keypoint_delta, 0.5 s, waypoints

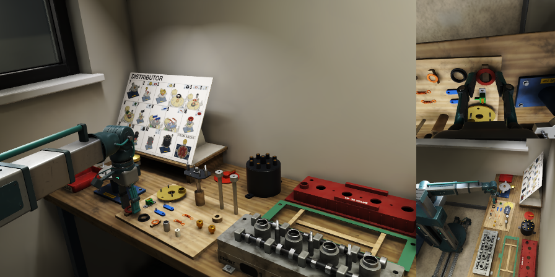R -288 552 961, 0 100 1, -75 0 67, 41. Base. Camera 587, -3 34 94, 100 8 0

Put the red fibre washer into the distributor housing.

R476418550494500505506500493
